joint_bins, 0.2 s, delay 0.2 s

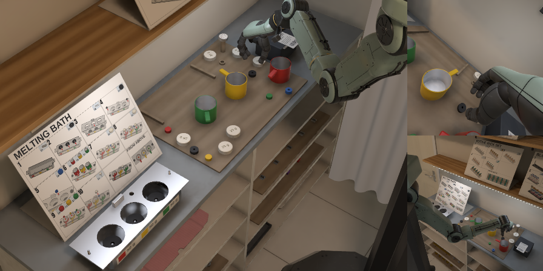R joints 71 26 75 25 -73 -43, 374 -570 97, 0 0 -100, 87 -50 0, 38, tips 19 27 149, 31 84 150, 8 85 150, -14 49 79. Torso joints 805. Base. Camera 479 1081 1422, 3 -69 -72, -100 -4 0

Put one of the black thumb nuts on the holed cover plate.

128 128 111 131 143 120 85 128 128 128 128 128 128 128 128 128 128 128 128 128 128 128 128
